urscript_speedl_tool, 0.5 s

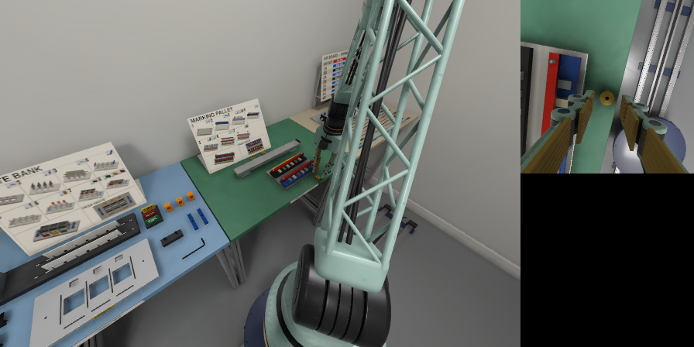R 306 654 660, 0 100 0, 66 0 -75, 42. Camera 717, 0 71 70, 100 0 0

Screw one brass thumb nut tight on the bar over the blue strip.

speedl(in_tool([0.000, -0.001, 0.016, 0.00, 0.00, 0.00]), a=5)
rq_move(194)
